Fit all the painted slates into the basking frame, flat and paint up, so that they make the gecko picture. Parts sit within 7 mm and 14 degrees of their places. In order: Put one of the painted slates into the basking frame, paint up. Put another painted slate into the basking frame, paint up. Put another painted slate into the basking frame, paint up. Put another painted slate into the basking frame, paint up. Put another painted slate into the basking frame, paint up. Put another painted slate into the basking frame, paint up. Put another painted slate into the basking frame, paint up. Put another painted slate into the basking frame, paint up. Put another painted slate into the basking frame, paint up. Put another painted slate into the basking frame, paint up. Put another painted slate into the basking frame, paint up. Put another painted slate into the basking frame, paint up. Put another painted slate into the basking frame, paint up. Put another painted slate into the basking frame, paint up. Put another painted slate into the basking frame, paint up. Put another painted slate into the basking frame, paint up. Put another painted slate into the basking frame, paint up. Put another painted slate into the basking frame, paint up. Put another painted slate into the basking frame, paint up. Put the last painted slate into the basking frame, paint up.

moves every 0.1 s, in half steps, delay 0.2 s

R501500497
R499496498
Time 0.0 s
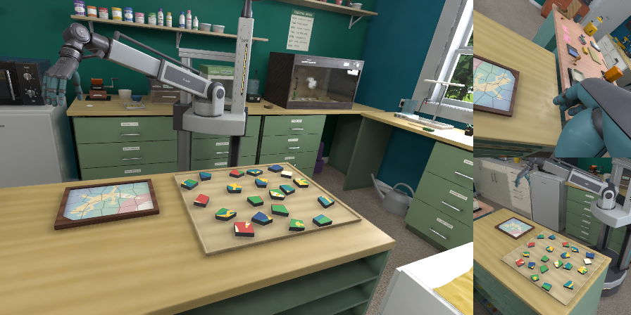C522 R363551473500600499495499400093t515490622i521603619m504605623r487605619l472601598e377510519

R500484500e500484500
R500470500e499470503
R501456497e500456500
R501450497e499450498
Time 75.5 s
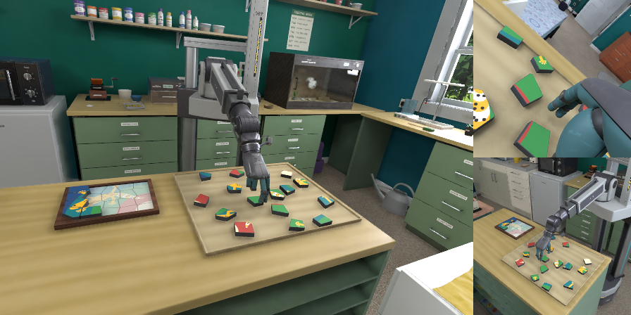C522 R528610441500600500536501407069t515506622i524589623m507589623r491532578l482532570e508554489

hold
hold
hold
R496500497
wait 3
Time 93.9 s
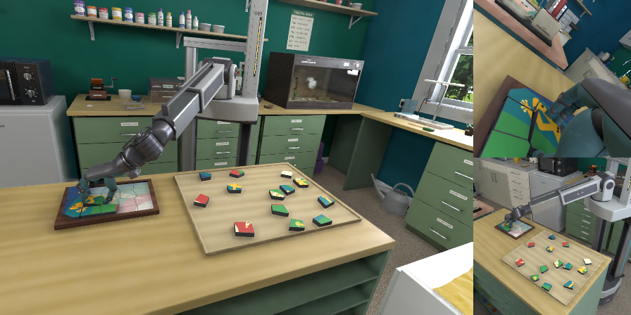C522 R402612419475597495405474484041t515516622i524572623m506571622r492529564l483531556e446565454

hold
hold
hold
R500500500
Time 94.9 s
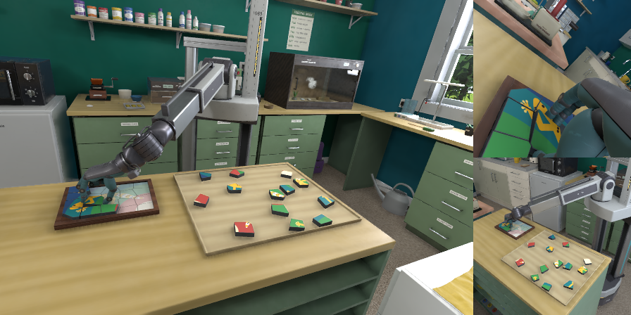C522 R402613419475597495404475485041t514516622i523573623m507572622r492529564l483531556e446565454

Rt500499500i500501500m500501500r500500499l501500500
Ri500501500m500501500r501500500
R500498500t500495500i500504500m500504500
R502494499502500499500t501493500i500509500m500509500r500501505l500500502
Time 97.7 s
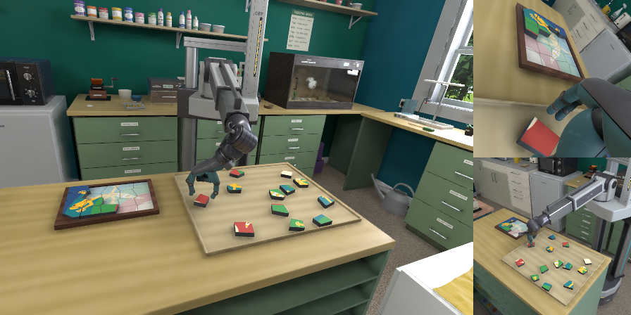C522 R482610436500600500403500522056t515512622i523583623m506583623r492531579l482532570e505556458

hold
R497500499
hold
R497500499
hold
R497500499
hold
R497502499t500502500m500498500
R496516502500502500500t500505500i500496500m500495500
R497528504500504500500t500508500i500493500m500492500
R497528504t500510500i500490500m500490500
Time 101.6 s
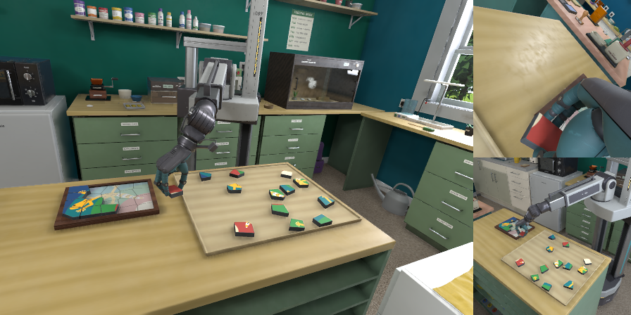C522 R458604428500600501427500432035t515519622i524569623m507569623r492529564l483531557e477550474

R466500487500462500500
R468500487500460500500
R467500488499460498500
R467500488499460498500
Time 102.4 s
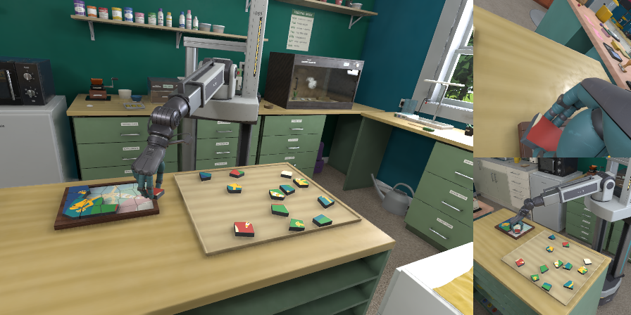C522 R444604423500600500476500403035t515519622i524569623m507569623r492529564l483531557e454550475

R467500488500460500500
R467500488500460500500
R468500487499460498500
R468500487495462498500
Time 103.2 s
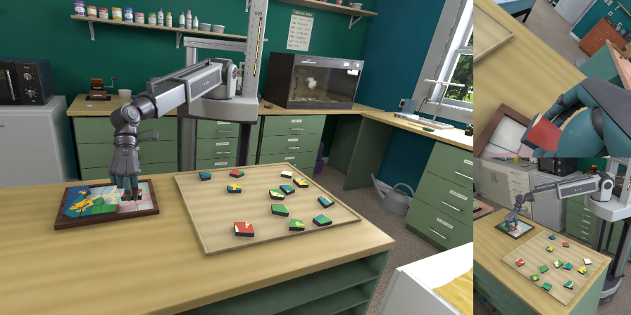C522 R431604419502600495531495405035t515519622i524569623m506568623r492529564l483531557e429551469

R492522498
R497514499497498499500
R500506500
hold
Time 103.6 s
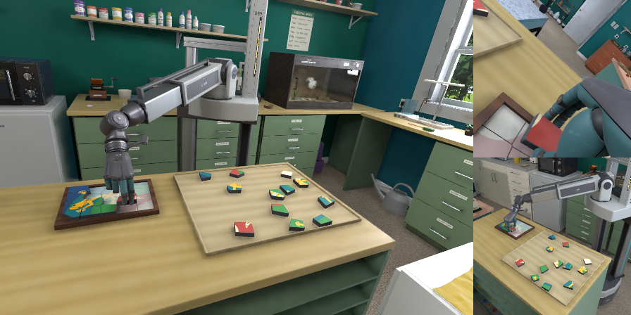C522 R428608418505599490542489410035t515519622i523568623m506568622r492529564l483531556e421556468

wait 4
R502500499
hold
hold
hold
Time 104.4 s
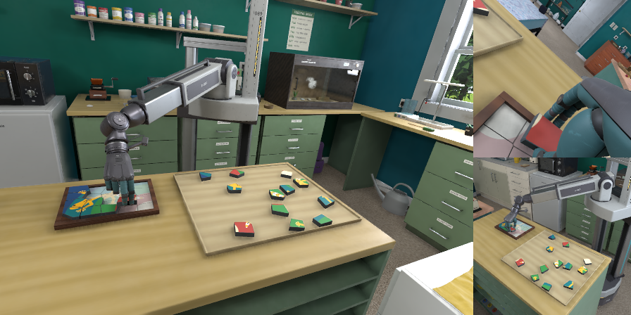C522 R428609418505599489542488410035t515519622i523568623m506568622r492529564l483531556e421557469

R500502500502500499500t501512498m500495498
R500506500
R499510498
R499512498
R499512498501502497500
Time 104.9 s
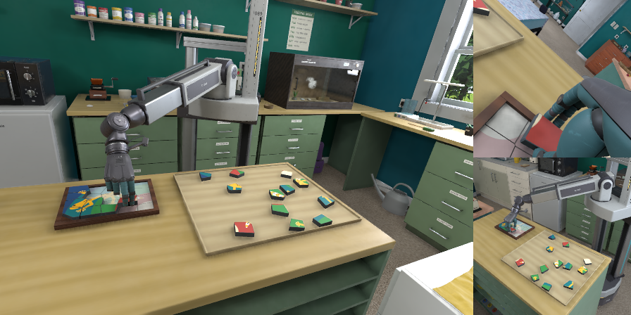C522 R428609418505599490542489410035t515519622i523568623m506568622r492529564l483531556e421557468

R500512500
R500512500
R499510498
R497506495
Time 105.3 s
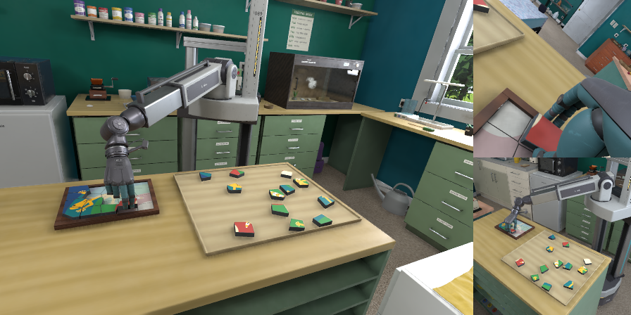C522 R428612418506599490541489409035t515519622i523568623m506568622r492529564l483531556e421560468

R496504493
hold
hold
hold
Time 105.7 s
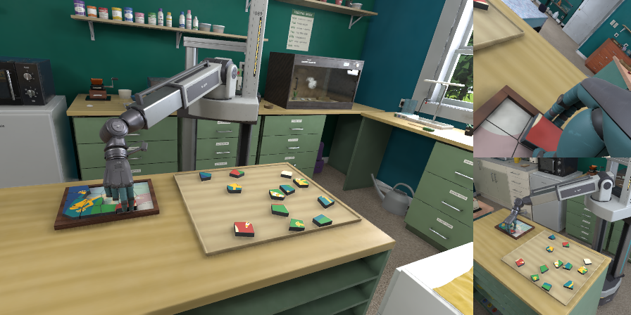C522 R428613417506599490541489409035t515519622i523568623m506568622r492529564l483531556e421561467

Rt500507499i500496499m500497499r500500499
Rt500501500i500499500m500499500r500500499l501500500
R500502500t500499500i500501500m500501500r499500500l499500500
Rr499500500l500500501
Rt500499500i500501500m500501500r500500499l500500501
R499498498i500501500m500501500r501500500l501500500
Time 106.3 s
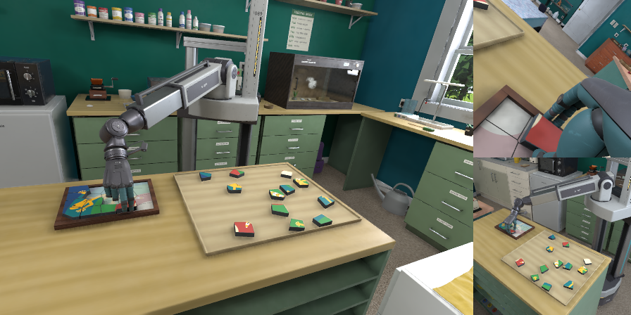C522 R428614417506599490541489409037t515517622i524569623m506569622r492529564l483531556e421561467

Rt500496500i500504500m500504500
R502494499t500494500i500511500m500510500r500500504l500500502
R504478500503500501500t500495500m500510500r499502509l500500505
R515462499505498502500t500498500i500507500l500500507
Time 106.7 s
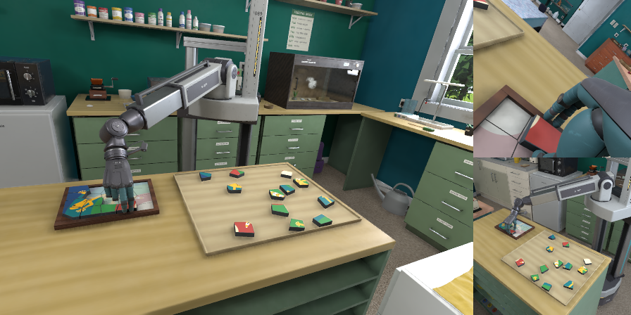C522 R428613417506599490541489409041t515516622i524571623m506571622r492528565l483531556e420561467

R546462496508490507500t500501500r499502508l500500510
R580474493512482510500t500502500r500501505l500501509
R604488492511476508500r500501503l500501502
R611496495507474505500r500500501l500501502
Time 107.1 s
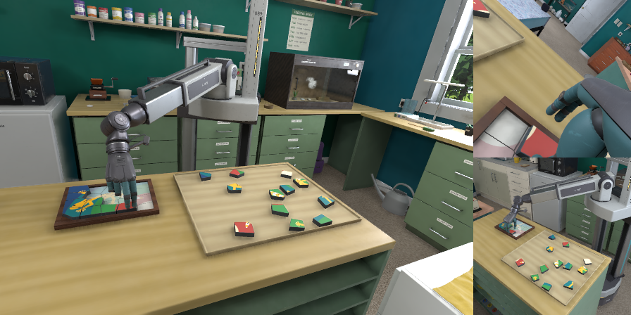C522 R432607417504600494543493410055t515512622i524581623m506581622r491530574l483531564e424555466

R614500496504474503500r500500501l500501502
R614500496503474501500l500501503
R611500495500474500500
R611500495499474498500
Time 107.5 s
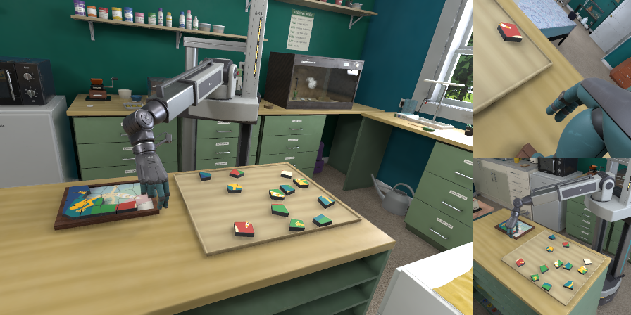C522 R454606416500600500559500419054t515513622i524582623m506581622r491531578l482532569e442552460

R612500497499474498500l500500501
R612500497501474497500
R611500495501474497500
R611500495499474498500
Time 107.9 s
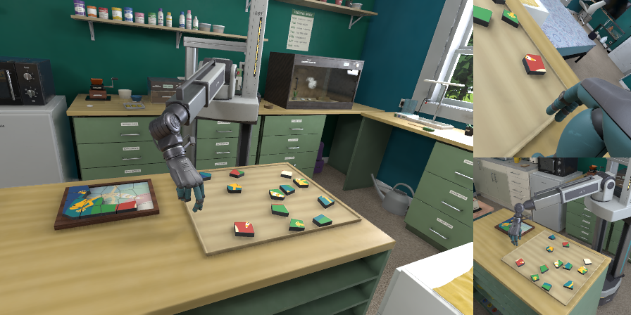C522 R478606415499600500573501432054t515513622i524582623m506581622r491531579l482532570e459552456

R611500495500476500500
R611500495500476500500
R611500495501474497500
R612500497501474497500
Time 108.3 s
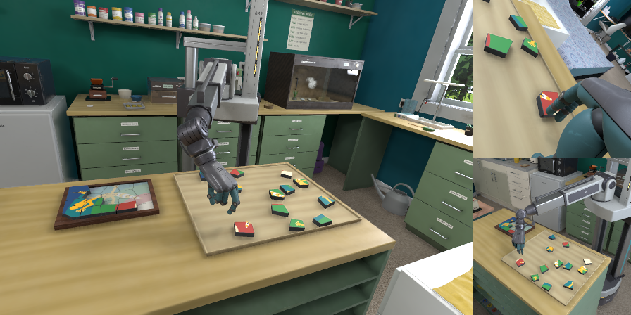C522 R502606414499600500584501446054t515513622i524582623m506581622r491531579l482532570e477552451

R609500496499474498500
R609500496499476498500
R605500496501476497500
R596498496502478499500
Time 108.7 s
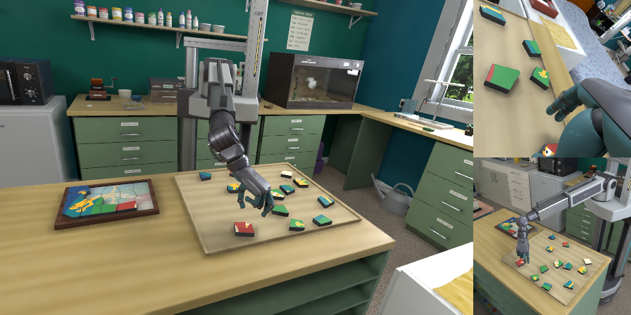C522 R525606413499600500593501463054t515513622i524582623m506581622r491531579l482532570e496552445

R582500497500480500500
R571502496499484498500
R558508498499486498500
R543512500501490497500
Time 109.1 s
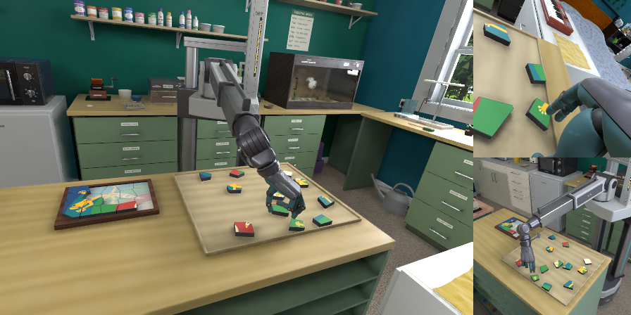C522 R546606412499600500598501478054t515513622i524582623m506581622r491531579l482532570e513552439

R524518498
R511518499500498500500
R502512499
hold
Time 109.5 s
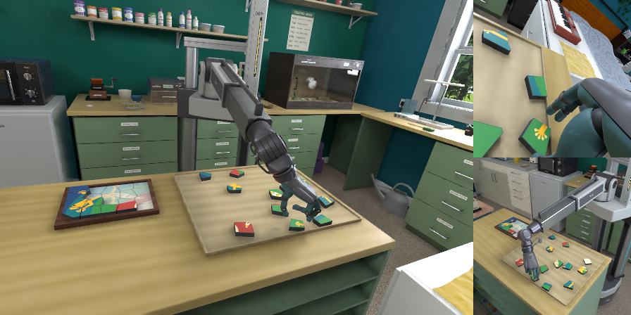C522 R556609412500600500599500486054t515513622i524582623m506581622r491531579l482532570e521555436

hold
hold
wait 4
R497506504499498498500t500502500i500501500r500500499
R497512506t500501500i500499500
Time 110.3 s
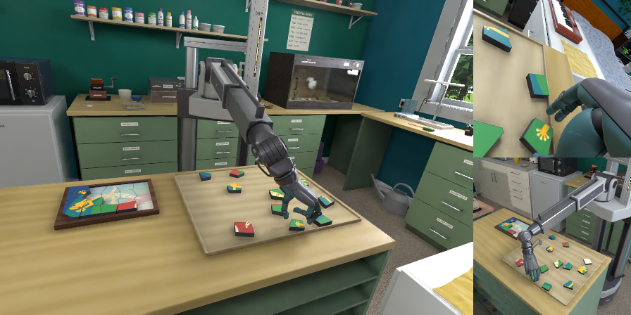C522 R556610412499600500599501486054t515513622i524582623m506581622r491531579l482532570e522556436

R497518506i500499500
R499520503
R500518500
R499512498
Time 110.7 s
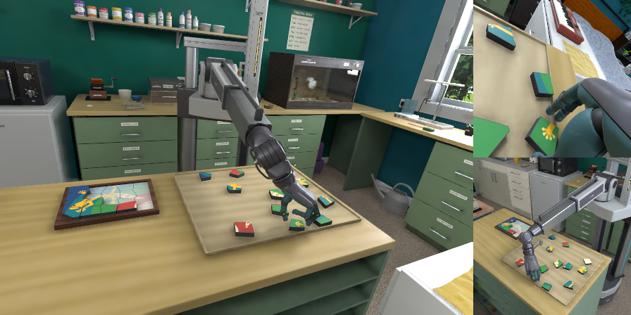C522 R556613413500600500599500487052t515514622i524581623m506581622r491531579l482532570e521558437

R497506499
R497502499
hold
hold
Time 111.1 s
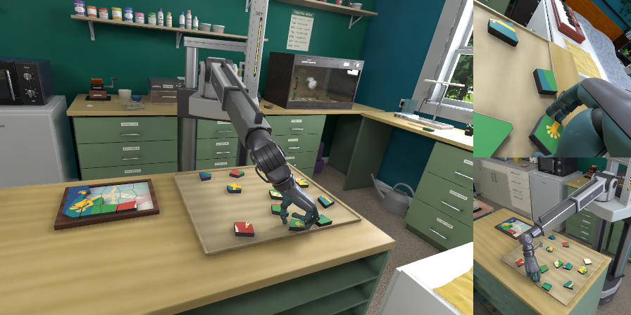C522 R556615413500600500599500487052t515514622i524581623m506581622r491531579l482532570e521561437

Rt500503500i500498500m500497501
Rt500506500i500495500m500494501
Rt500509500i500492500m500491500
Rt500508500i500496500m500494500
Ri500495500m500495500
Rt500496499m500498499
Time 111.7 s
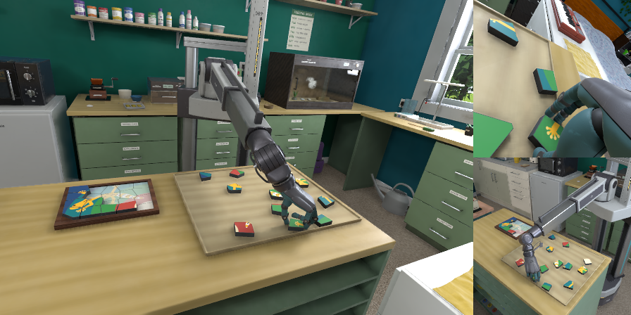C522 R556616413500600500599500487039t515520622i524575623m506574623r491531579l482532570e521561437

Rt500501498i500495499m500495498r500499497l500500499
Rt501507498i499495499m500494498r500499496l501499496
Rt501511498i499495499m500496499r500499496
Rt501512498i499494499m500495499r500499496l502499496
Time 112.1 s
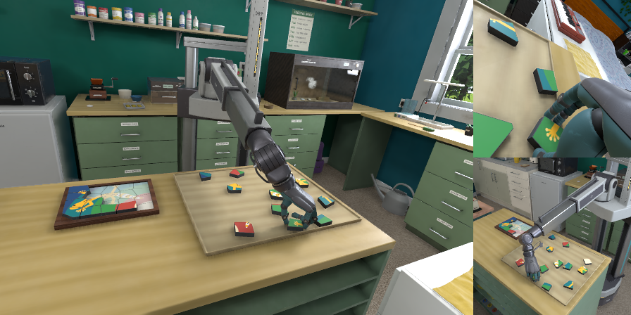C522 R556616413500600500599500487038t515519622i524571623m506572622r491531578l482532569e521561437

Ri500493499m500494499r500499496l502500496
Rr500499496l501500496
Rr500499496l501499496
Rr500499496l500499496
Rr500499496
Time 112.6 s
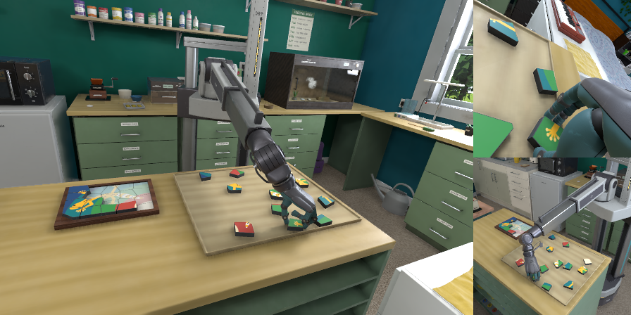C522 R556616413500600500599500487036t515520622i524570623m506572623r492530572l484531563e521561437

Rr500499496l500500498
R497488499r500500496l500501498
R497464499
R488446499500508500500
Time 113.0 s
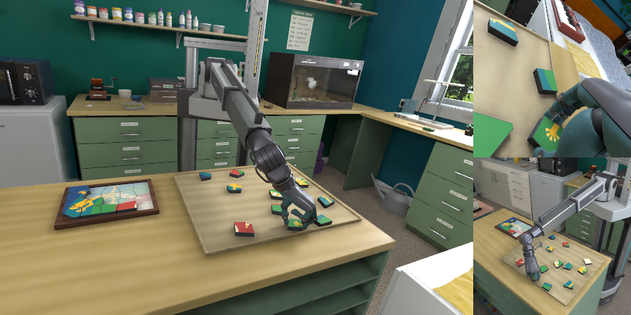C522 R556615413500600500599500487036t515520622i524570623m506572623r492528568l483530558e521561437

R473440501500522500500r500500497
R459454504502532499500
R454474502500538500500
R451492501500540500500
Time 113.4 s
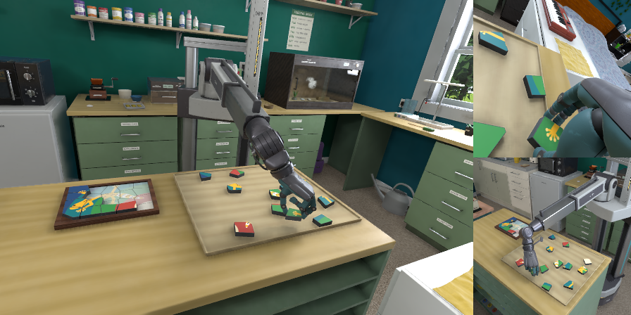C522 R553605413500600500597500477036t515520622i524570623m506571623r492528565l483531556e519553439

R452498503500540500500
R452498503500540500500t501513497m500493498
R452498503500540500500
R449500502501540502500
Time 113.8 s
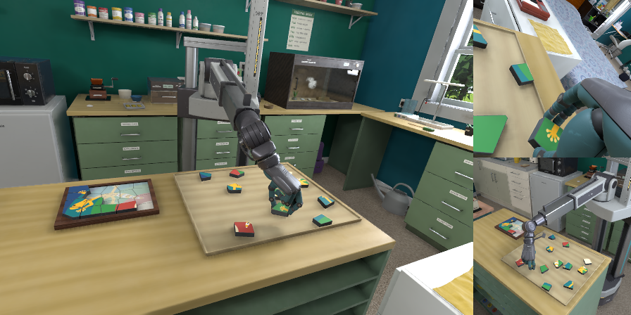C522 R543603414500600500587500451036t515520622i524570623m506571623r492528565l483531556e512550448

R449500502501540502500
R452498503498538501500
R452498503498538501500
R452500503498540501500
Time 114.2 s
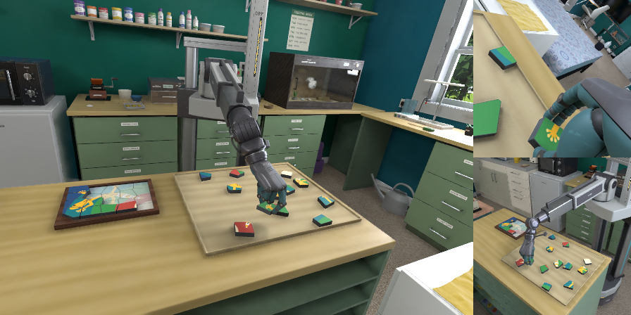C522 R533603415500600501569500428036t515520622i524570623m507571623r492528565l483531556e506549455

R451500501500540500500
R451498501501540502500
R451498501501540502500
R454498502498540501500
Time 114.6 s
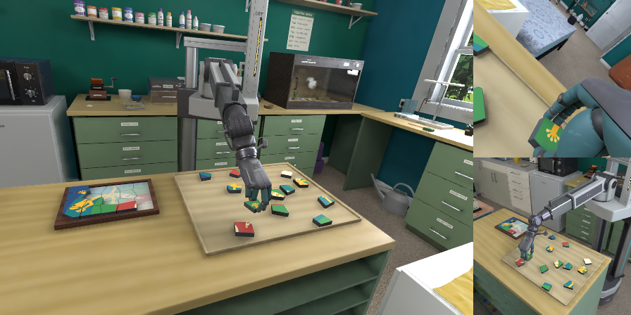C522 R523603415501600500546500411036t515520622i524570623m507571623r492528565l483531556e503549462

R454500502498540501500
R452500503501538502500
R452500503501540502500
R452500503500540500500
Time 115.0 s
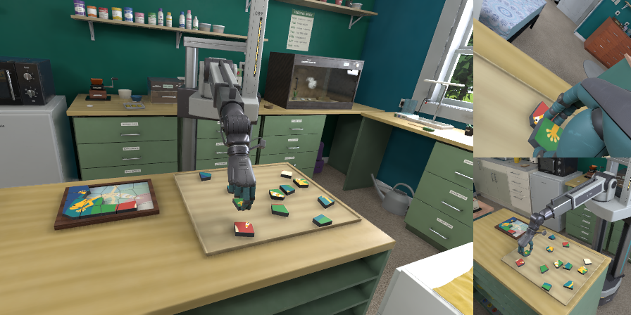C522 R513603416500600500519500402036t515520622i524570623m507571623r492528565l483531556e500549467

R451500501500540500500
R451500501501540502500
R451500501501540502500
R452500503501540502500
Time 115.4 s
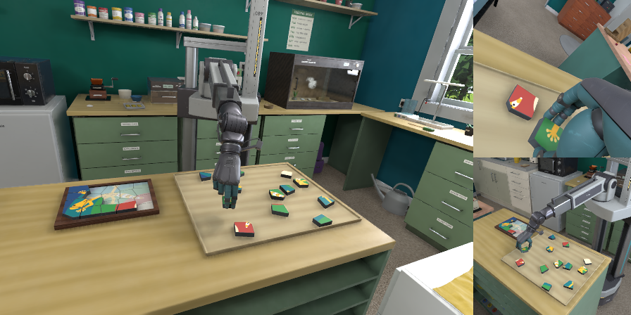C522 R504603417501600500490500400036t515520622i524570623m507571623r492528565l483531556e498549469

R452500503501540502500
R454498502499540503500
R454498502500540500500
R452500503500538500500
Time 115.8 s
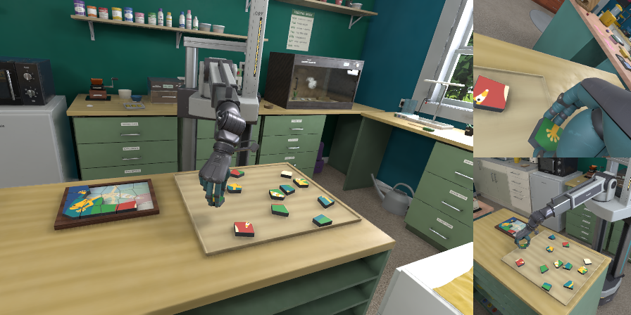C522 R494603418500600500462500408036t515520622i524570623m507571623r492528565l483531556e497549469

R451500501501538502500
R451500501501540502500
R451500501501540502500
R452500503501540502500
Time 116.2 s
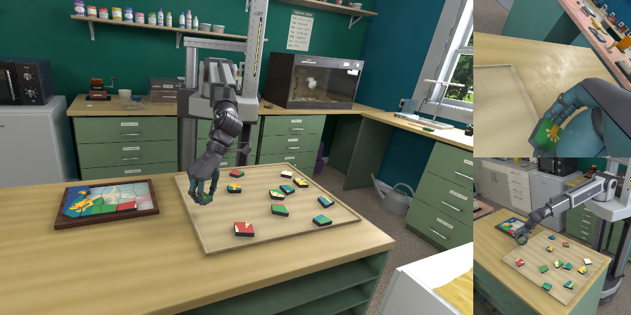C522 R484603418500600500438500422036t515520622i524570623m507571623r492528565l483531556e495549467

R454500502500540500500
R453500500500540500500
R451500501501540502500
R451500501501540502500
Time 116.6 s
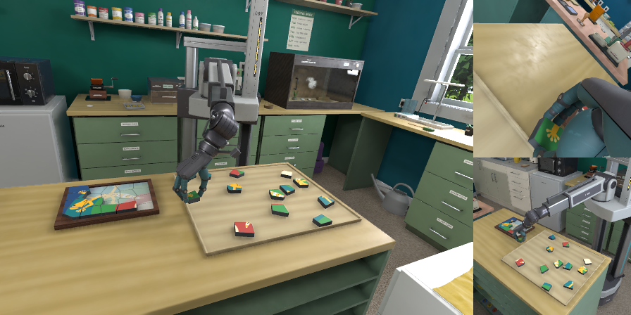C522 R474603419501600500418500443036t515520622i524570623m507571623r492528565l483531556e492549463

R452500503500538500500
R454498502500538500500
R452498503501540502500
R451500501501540502500
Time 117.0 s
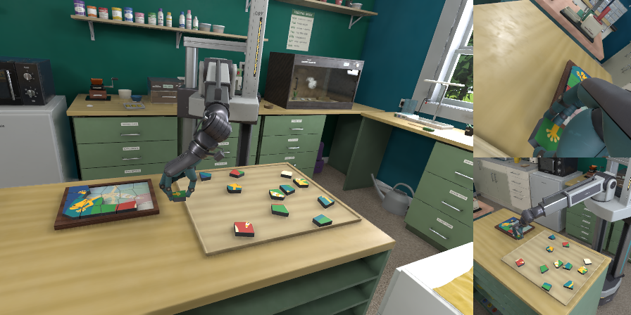C522 R464603420501600500405500468036t515520622i524570623m507571623r492528565l483531556e488549458

R453500500500540500500
R454500502500540500500
R452500503502540499500
R452500503503538501500
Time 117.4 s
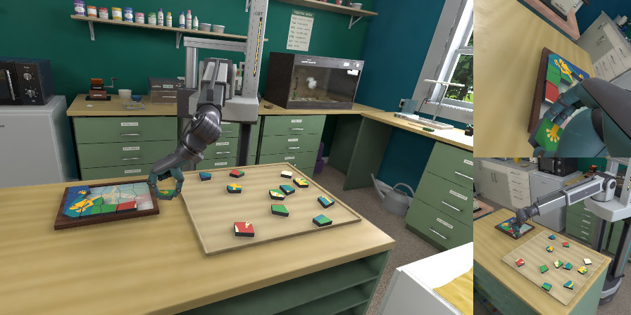C522 R454603420500600499400500497036t515520622i524570623m507571623r492528565l483531556e482549451

R451500501501538502500
R453500500500540500500
R451500501500540500500
R454500502500540500500
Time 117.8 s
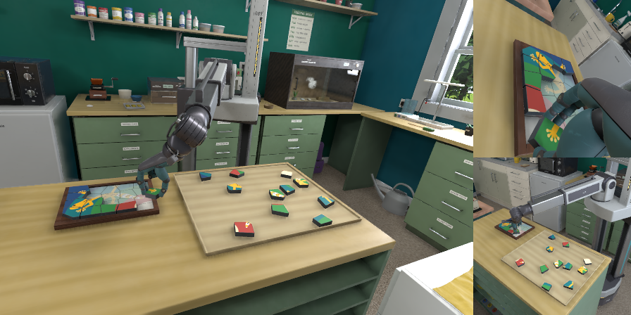C522 R444603421500600500403500525036t515520622i524570623m507571623r492528565l483531556e474550444

R452500503500540500500
R452500503500540500500
R452500503501538502500
R454500502500538500500
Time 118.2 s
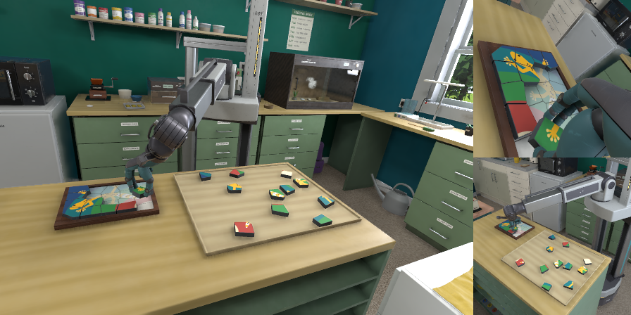C522 R435603422500600499415501552036t515520622i524570623m507571623r492528565l483531556e464550436

R454500502497538495500
R454498504493536490500
R454498504487534489500
R457500505484534488500
